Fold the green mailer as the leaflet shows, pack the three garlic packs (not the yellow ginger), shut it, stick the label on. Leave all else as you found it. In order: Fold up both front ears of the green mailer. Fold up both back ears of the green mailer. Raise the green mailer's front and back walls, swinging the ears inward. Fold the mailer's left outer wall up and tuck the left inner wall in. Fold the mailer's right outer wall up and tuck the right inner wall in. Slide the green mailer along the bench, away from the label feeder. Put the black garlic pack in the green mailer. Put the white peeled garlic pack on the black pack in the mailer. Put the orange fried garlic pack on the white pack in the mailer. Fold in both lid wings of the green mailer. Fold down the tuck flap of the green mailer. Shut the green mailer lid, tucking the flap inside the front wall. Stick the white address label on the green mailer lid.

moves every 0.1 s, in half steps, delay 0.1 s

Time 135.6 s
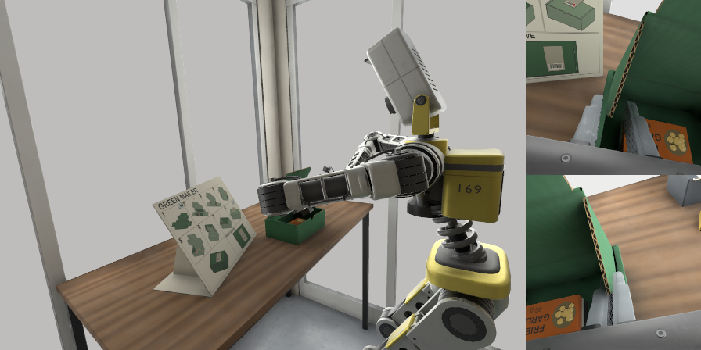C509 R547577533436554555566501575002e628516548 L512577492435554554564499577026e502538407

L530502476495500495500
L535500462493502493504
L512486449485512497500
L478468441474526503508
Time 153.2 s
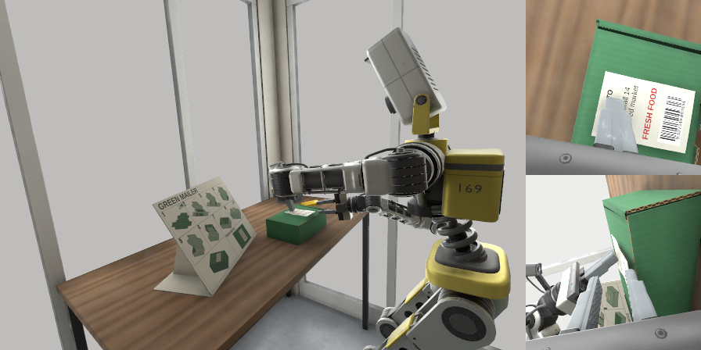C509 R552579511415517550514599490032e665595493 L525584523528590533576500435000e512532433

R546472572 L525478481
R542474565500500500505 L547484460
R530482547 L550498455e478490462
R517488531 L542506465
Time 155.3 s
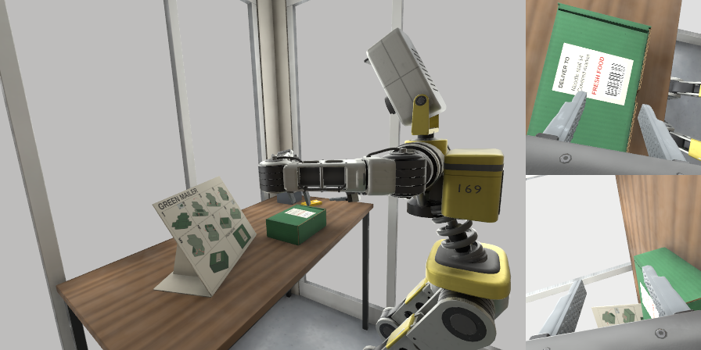C509 R570569538415517550514598490068e687575515 L531570501527591532576500435065e502524412

R515490525 L476464421
R509494514 L484478450
R504498507 L493490477
R503500504500502500503
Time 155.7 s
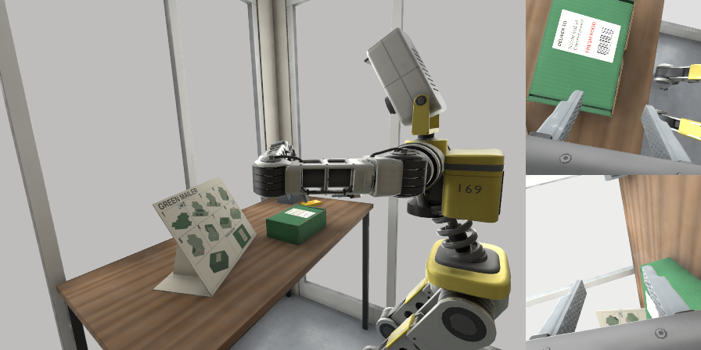C509 R574567544415517550514598490068e692569518 L526562484528590533576500435070e500522395

hold
hold
hold
hold
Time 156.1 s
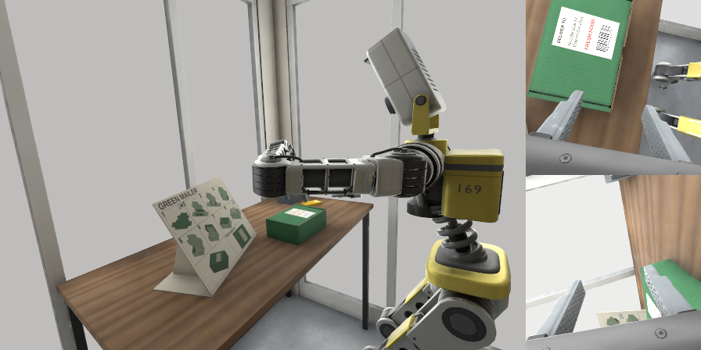C509 R574566544415517550514598490071e692569518 L525561483528590532576500435070e500522394

hold
hold
hold
hold
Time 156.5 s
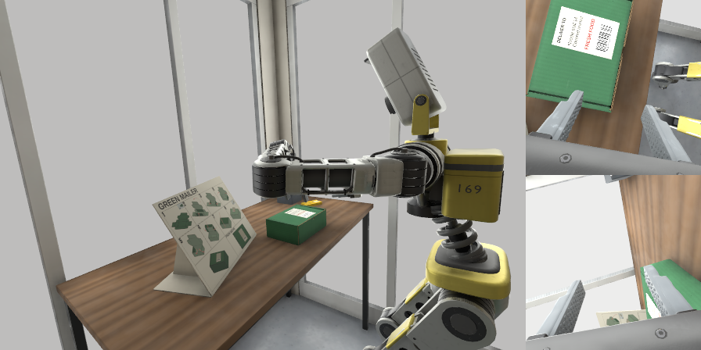C509 R574567544415517550514598490071e692569518 L525561483528591532576500435070e500522395

hold
hold
hold
hold
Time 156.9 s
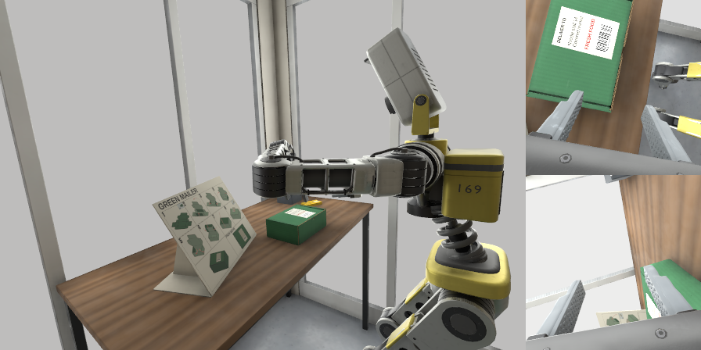C509 R574567544415517550514598490071e692569518 L525561483528591532576500435070e500522395

done
